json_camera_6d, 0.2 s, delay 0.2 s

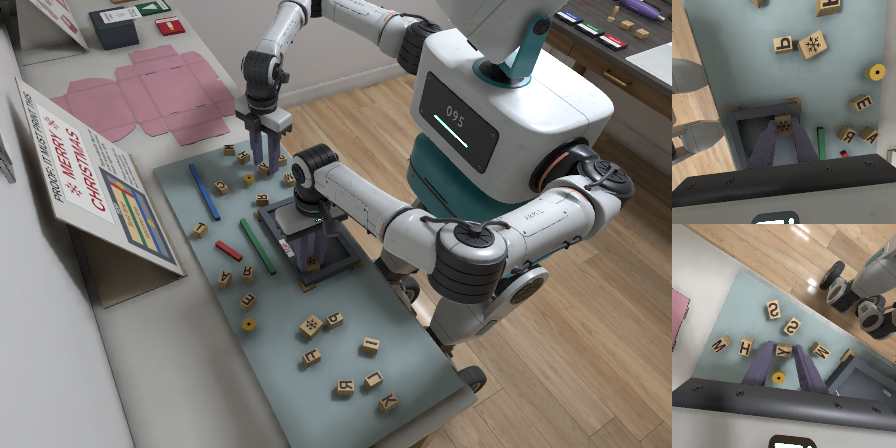R -171 -148 1157, -7 65 76, 80 48 -35, 40. L -53 75 966, -7 65 75, -86 34 -38, 27. Base. Camera 1626, 7 -65 -75
{"right": {"position": [-0.171, -0.148, 1.157], "rotation": [0.591, -0.584, 0.556, 0.804, 0.484, -0.346], "gripper": 0.040}, "left": {"position": [-0.053, 0.075, 0.966], "rotation": [0.506, 0.674, -0.538, -0.859, 0.343, -0.380], "gripper": 0.027}, "base": [0.000, 0.000, 0.000]}

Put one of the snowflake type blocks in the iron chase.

{"right": {"position": [-0.171, -0.147, 1.159], "rotation": [0.591, -0.584, 0.556, 0.804, 0.485, -0.345], "gripper": 0.040}, "left": {"position": [-0.052, 0.076, 0.965], "rotation": [0.513, 0.673, -0.533, -0.855, 0.352, -0.380], "gripper": 0.024}, "base": [0.000, 0.000, 0.000]}
